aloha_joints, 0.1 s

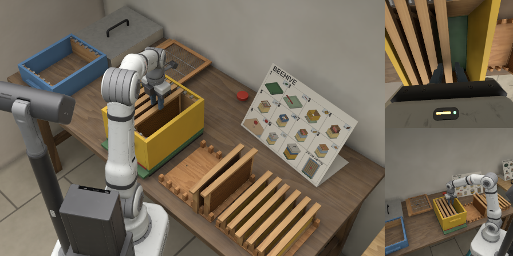R joints 0 11 111 0 58 31, 505 -2 210, 0 0 -100, -53 -85 0, 30. Torso joints 349. Base. Camera -817 -396 1552, 67 13 -73, 19 -98 0
[0.006, 0.185, 1.944, 0.003, 1.012, 0.549, 0.27, 0.349, 0.000, 0.000, 0.000]

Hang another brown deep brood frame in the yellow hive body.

[0.080, 0.103, 2.009, 0.003, 1.031, 0.474, 0.30, 0.349, 0.000, 0.000, 0.000]
